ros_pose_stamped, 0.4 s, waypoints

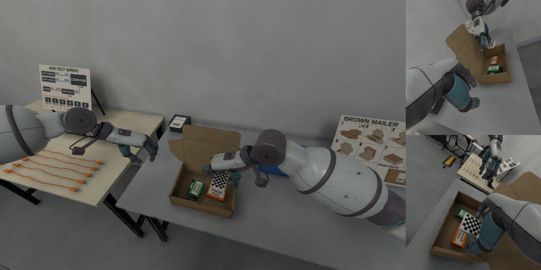R 528 29 134, 0 3 -100, 16 99 3, 31, tips 23 23 137, 24 93 139, 8 56 78. L 527 348 176, 6 -11 -99, -49 86 -13, 32, tips 21 -32 153, 30 -84 155, 6 -85 154. Base. Camera 205 21 654, 73 18 -66, 24 -97 0
right_pose: {position: {x: 0.5277, y: 0.0285, z: 0.1340}, orientation: {x: 0.080, y: 0.997, z: 0.013, w: 0.000}}
right_gripper: {position: 0.0311}
right_thumb: {thumb_x: 0.0235, thumb_y: 0.0233, thumb_z: 0.1371}
right_index: {index_x: 0.0238, index_y: 0.0932, index_z: 0.1388}
right_middle: {middle_x: 0.0085, middle_y: 0.0563, middle_z: 0.0784}
left_pose: {position: {x: 0.5272, y: 0.3480, z: 0.1764}, orientation: {x: -0.253, y: 0.965, z: -0.063, w: 0.015}}
left_gripper: {position: 0.0316}
left_thumb: {thumb_x: 0.0209, thumb_y: -0.0322, thumb_z: 0.1528}
left_index: {index_x: 0.0298, index_y: -0.0839, index_z: 0.1545}
left_middle: {middle_x: 0.0059, middle_y: -0.0846, middle_z: 0.1541}
base: {forward: 0.0000, left: 0.0000, turn_left: 0.000}

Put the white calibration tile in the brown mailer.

right_pose: {position: {x: 0.5293, y: 0.0434, z: 0.1190}, orientation: {x: 0.083, y: 0.996, z: 0.016, w: 0.003}}
right_gripper: {position: 0.0159}
right_thumb: {thumb_x: 0.0238, thumb_y: 0.0359, thumb_z: 0.1345}
right_index: {index_x: 0.0256, index_y: 0.0808, index_z: 0.1353}
right_middle: {middle_x: 0.0085, middle_y: 0.0563, middle_z: 0.0783}
left_pose: {position: {x: 0.5268, y: 0.3473, z: 0.1768}, orientation: {x: -0.253, y: 0.965, z: -0.064, w: 0.015}}
left_gripper: {position: 0.0311}
left_thumb: {thumb_x: 0.0211, thumb_y: -0.0324, thumb_z: 0.1534}
left_index: {index_x: 0.0298, index_y: -0.0837, index_z: 0.1539}
